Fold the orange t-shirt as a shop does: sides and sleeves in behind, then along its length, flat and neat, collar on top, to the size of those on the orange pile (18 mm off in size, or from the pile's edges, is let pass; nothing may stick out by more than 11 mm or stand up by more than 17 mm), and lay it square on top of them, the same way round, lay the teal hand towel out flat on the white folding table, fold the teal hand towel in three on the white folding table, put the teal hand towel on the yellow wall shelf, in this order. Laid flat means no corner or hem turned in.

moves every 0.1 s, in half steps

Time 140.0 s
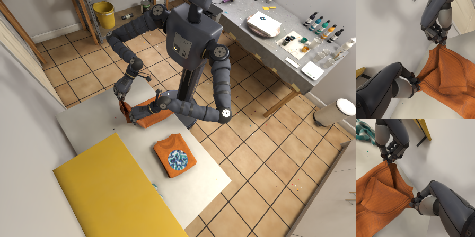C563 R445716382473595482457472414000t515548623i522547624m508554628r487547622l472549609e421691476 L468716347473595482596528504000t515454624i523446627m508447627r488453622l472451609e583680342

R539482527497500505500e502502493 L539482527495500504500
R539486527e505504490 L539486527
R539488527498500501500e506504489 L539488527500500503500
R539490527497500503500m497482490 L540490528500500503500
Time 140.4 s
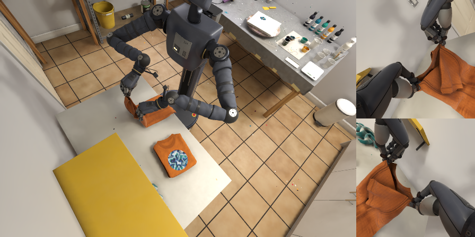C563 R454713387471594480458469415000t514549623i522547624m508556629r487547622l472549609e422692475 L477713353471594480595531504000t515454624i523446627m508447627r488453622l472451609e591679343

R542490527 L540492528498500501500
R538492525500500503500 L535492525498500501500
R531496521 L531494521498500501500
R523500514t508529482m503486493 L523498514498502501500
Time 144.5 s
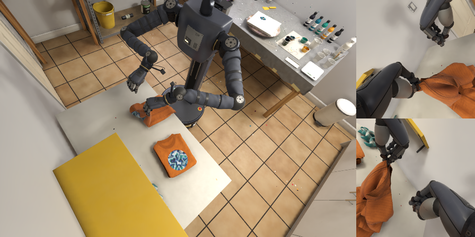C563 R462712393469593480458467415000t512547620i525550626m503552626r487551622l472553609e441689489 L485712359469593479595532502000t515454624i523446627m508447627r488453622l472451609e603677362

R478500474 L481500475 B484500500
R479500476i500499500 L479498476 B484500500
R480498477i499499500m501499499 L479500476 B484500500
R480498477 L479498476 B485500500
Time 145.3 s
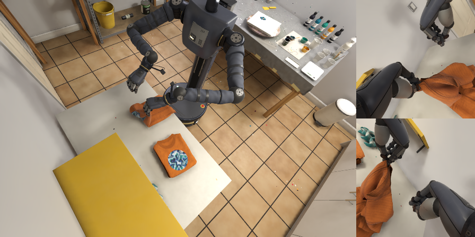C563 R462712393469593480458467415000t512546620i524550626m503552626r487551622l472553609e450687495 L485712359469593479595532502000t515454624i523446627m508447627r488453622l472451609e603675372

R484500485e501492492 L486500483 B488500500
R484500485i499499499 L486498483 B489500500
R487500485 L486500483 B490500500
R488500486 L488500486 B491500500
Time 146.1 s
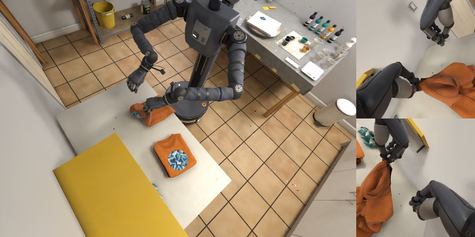C563 R462712393469593480458467415000t512546620i523549625m503552626r487551622l472553609e456686498 L485712359469593479595532502000t515454624i523446627m508447627r488453622l472451609e602675378

R496498495 L495498497
B498500500
Ri499498499 L499500498
hold
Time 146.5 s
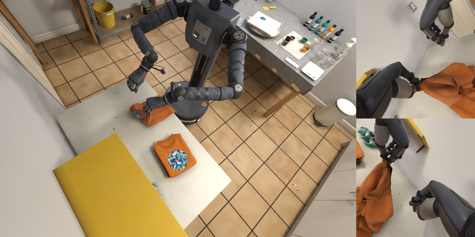C563 R462712393469593479458467415000t512546620i523549625m503552626r487551622l472553609e457686499 L485712359469593479595532502000t515454624i523446627m508447627r488453622l472451609e602675379

hold
Rm500499500
hold
hold
hold
hold
hold
hold
hold
Ri499498500
hold
hold
hold
Rt499499500
hold
hold
hold
hold
hold
Rm500499499
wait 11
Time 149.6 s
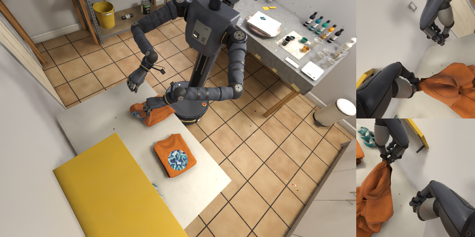C563 R462712393469593479458467415000t511546620i522548625m503552626r487551622l472553609e457686499 L485712359469593479595532502000t515454624i523446627m508447627r488453622l472451609e602675379

R503500503 L503498503 B501500500
R504500505 L504498505 B502500500
R505500506 L504500505 B504500500
R507500508 L507502508 B505500500
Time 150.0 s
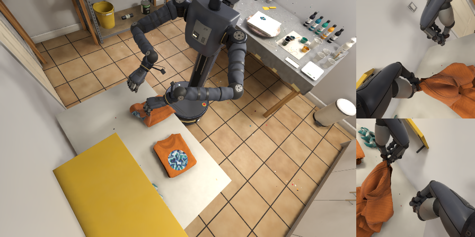C563 R462711393469593479458467415000t511546620i522548625m503552626r487551622l472553609e456686499 L485711359469593479595532503000t515454624i523446627m508447627r488453622l472451609e602675378

R507500508 L508500509 B506500500
R509500511 L509500511 B507500500
R512500514 L510498512 B508500500
R512500514 L512500514 B509500500
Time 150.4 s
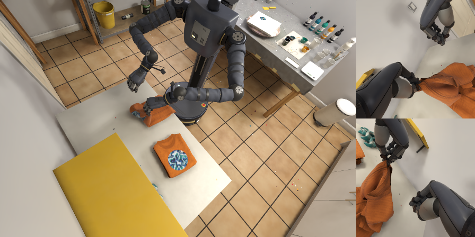C563 R462712393469593479458467415000t511546620i522548625m503552626r487551622l472553609e454687498 L485712359469593479595532502000t515454624i523446627m508447627r488453622l472451609e603675375

R513500515 L513500515 B510500500
R514500517 L514500517 B511500500
R516500518 L516498518 B512500500
R517500520 L517498520 B513500500
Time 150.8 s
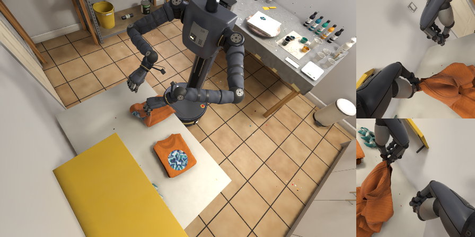C563 R462712393469593479458467415000t511546620i522548625m503552626r487551622l472553609e451688496 L485711359469593479595533502000t515454624i523446627m508447627r488453622l472451609e603676372

R518500521 L518500521 B514500500
R518500521 L518502521 B514500500
R518500521 L518500524 B515500500
R521500524e497498508 L521498524 B516500500
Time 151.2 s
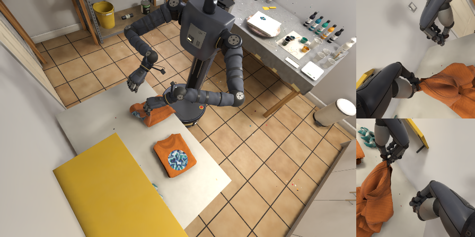C563 R462712393469593479458467415000t511546620i522548625m503552626r487551622l472553609e446689493 L485711359469593479595533502000t515454624i523446627m508447627r488453622l472451609e603677367

R521500524 L521500524 B516500500
R521500524 L521502524 B516500500
R522500526 L522500526 B516500500
R522498526 L522498526 B517500500
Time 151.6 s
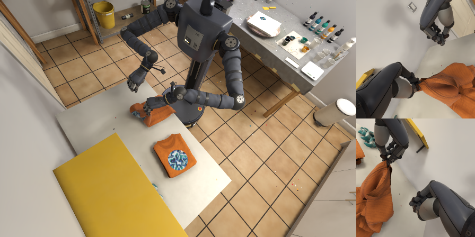C563 R462712393469593479458467415000t511546620i522548625m503552626r487551622l472553609e441689490 L485712359469593479595533502000t515454624i523446627m508447627r488453622l472451609e603677363

R522500526 L522500526 B517500500
R522500526 L522500526 B517500500
R521500524 L521500527 B517500500
R521500524 L522500526 B517500500
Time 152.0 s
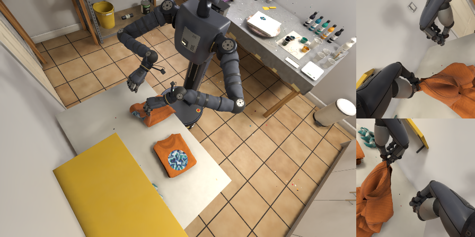C563 R462711393469593479458467415000t511546620i522548625m503552626r487551622l472553609e436691485 L485712359469593479595532503000t515454624i523446627m508447627r488453622l472451609e603678358

R522500526 L521500524 B516500500
R522500526e497500503 L521498524e517494501 B516500500
R519500525 L521498524 B516500500
R518500524 L520500523 B515500500
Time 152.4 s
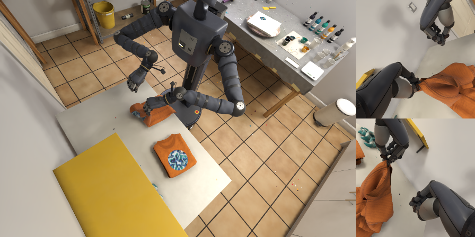C563 R462711393469593479458467415000t511546620i522548625m503552626r487551622l472553609e431691481 L485711359469593479595533502000t515454624i523446627m508447627r488453622l472451609e602678353

R518500521 L518500521 B515500499
R520500520 L518500521 B514500499
R517500520 L518500521 B513500500
R517500520 L517500520 B512500500
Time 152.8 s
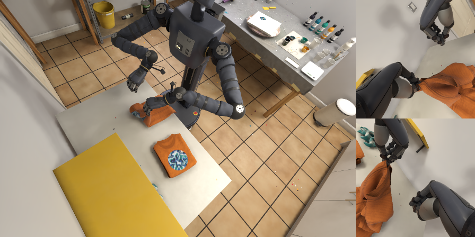C563 R462712393469593479458467415000t511546620i522548625m503552626r487551622l472553609e428693477 L485712359469593479595532502000t515454624i523446627m508447627r488453622l472451609e601678349

R516498518m501498499 L516498518 B512500500
R514500517 L513500518 B511500500
R513500515 L512500516 B510500500
R512500514 L512500514 B509500500
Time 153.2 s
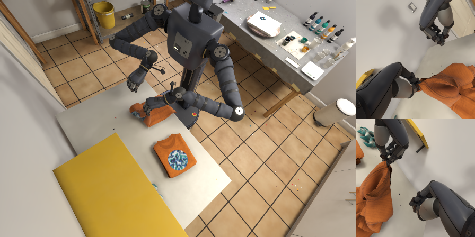C563 R462712393469593479458467415000t511545620i522548625m503552626r487551622l472553609e425694473 L485712359469593479595532502000t515454624i523446627m508447627r488453622l472451609e600678346

R511500512 L512498511 B508500500
R509500511 L508498509 B506500500
R508500509 L505500509 B505500500
R505500506 L507500508 B504500500
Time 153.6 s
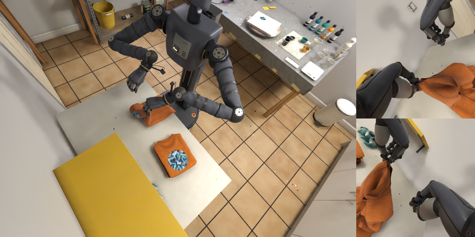C563 R462712393469593479458467415000t511545620i522548625m503552626r487551622l472553609e424695471 L485712359469593479595532502000t515454624i523446627m508447627r488453622l472451609e599679344

R504498505 B503500500
Re499494498 L503500503 B502500500
Rm500499499
hold
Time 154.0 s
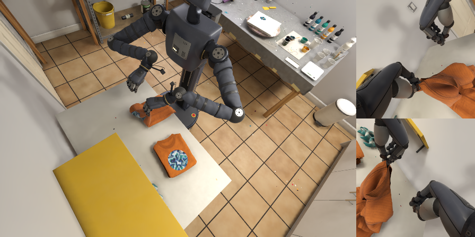C563 R462711393469593479458467415000t511545620i522548625m503552626r487551622l472553609e423694470 L485712359469593479595532502000t515454624i523446627m508447627r488453622l472451609e599678344

hold
Rm500499500
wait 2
R496500501t499494501i501503501m500504500r500505500l500505500 L495500497
R489500502502500499500t499483502i500512502m499511501r500514501l499513501 L489498491
R476500503502500496500t499478502i501515501m499519502r500518501l500516500 L478498484502500499500
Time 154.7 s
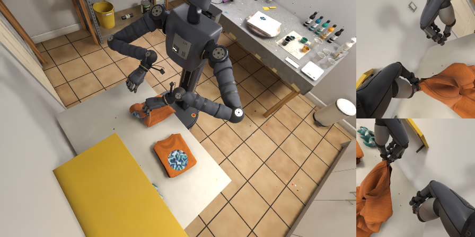C563 R461711393469593480458468415001t510539621i523552626m503557627r487557622l472559610e423694471 L484712358469593479595532502000t515454624i523446627m508447627r488453622l472451609e598679343

R464498502503500495500t501483501i500516501m500513500r500512499l499512500 L469500477502500496500
R459500504505500493500i499512499m501507498r500507499l501508499 L461500470503500495500
R456500504505500490500t502497501i498506499 L458498467503500495500
R454500505505500490500t502500501m501501499 L458498467505498496500
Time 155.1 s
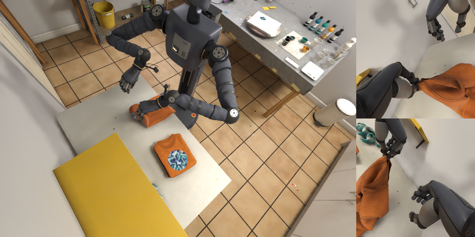C563 R452712394475595483456473414032t511522623i522569626m503570626r487570622l472572609e419692479 L476712352472594481596529503000t515454624i523446627m508447627r488453622l472451609e590678341

R456500507506500492500 L460500469505498496500
R458502507506496492500t502501501i500501500 L460504469503500495500
R458504510506490489500 L461508470503500495500
R457508511505488488500 L461518470503500495500
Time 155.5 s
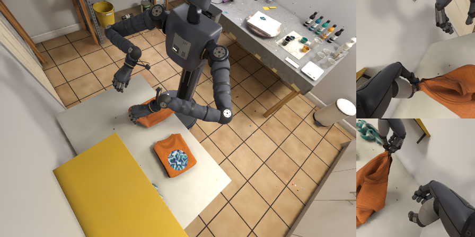C563 R443712396482597487458480412032t514523624i521570626m504571626r487570622l472573609e416688489 L467713346476596484597525504000t515454624i523446627m508447627r488453622l472451609e581678340

R458512513505488488500e489476555 L462528472503500495500
R462516512505488488500 L464534473503500495500
R464518510505486488500t501501501m500499500 L465538475503500495500
R468520509506486489500 L468540475503500495500e460504503
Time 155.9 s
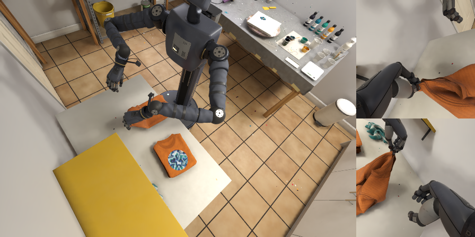C563 R435716399493599490465488407032t514523624i521570626m504570626r487570622l472573609e415684500 L459720340481597487598520505000t515454624i523446627m508447627r488453622l472451609e572679341

R474518507505488490500t501500500 L470540478503500495500
R480518507505490493500 L472538480503498495500
R482518507506490498500 L473540481505498493500
R486520505504488499500 L473540481505500493500
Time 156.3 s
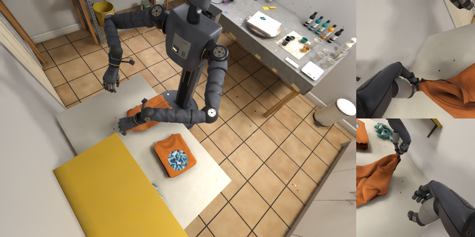C563 R430720400498600494472493404031t515523624i521570626m504570626r487570622l472573609e415683504 L453729335486598490599515506000t515454623i523446627m508447627r488453622l472451609e563681342

R486522505504488499500 L474542483503500495500
R488522505506490500500 L476546484503500495500
R490522504506490500500 L477546486503500495500
R494520502504490499500 L481544487503500495500
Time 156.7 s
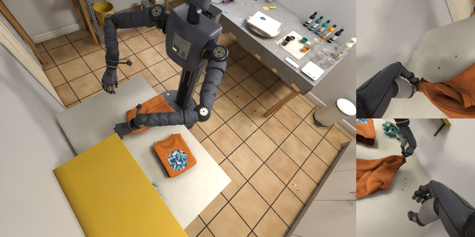C563 R428725401499600497481497402032t515523624i521570626m504570626r487570622l472573609e415683505 L447739332490599493599510506000t515454623i523446627m508447627r488453622l472451609e555684345

R496518501504492499500 L485538489505500496500
R498514501504494499500 L491526492
R500508500 L495516497
L499508498499500498500
